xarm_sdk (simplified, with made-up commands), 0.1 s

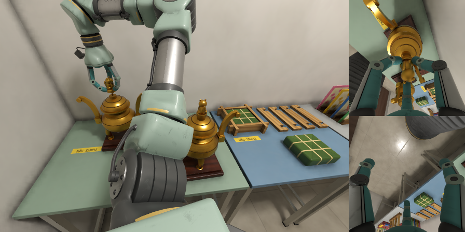R 451 -33 288, 0 0 -100, 0 100 0, 142, tips 0 -82 147, 71 41 147, -71 41 147. L -47 649 277, 6 3 -100, 14 99 4, 26, tips 0 21 146, 18 -10 146, -19 -11 147. Base. Head 74 37. Camera 49 86 519, 22 77 -60, 96 -28 0
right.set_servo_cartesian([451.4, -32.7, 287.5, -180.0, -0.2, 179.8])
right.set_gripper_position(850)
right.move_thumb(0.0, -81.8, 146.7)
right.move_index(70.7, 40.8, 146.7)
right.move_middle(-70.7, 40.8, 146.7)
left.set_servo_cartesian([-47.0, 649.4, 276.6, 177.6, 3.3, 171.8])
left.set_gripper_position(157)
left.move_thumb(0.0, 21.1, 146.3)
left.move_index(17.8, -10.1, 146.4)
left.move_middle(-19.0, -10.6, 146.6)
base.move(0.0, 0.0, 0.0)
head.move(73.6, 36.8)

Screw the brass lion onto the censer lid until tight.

right.set_servo_cartesian([451.3, -32.6, 287.5, -180.0, -0.2, 179.8])
left.set_servo_cartesian([-47.2, 649.8, 275.1, 177.9, 3.0, 171.8])
left.set_gripper_position(65)
left.move_thumb(-1.0, 14.0, 143.3)
left.move_index(10.7, -6.3, 143.4)
left.move_middle(-10.0, -3.7, 141.6)
base.move(0.2, -0.1, 0.0)
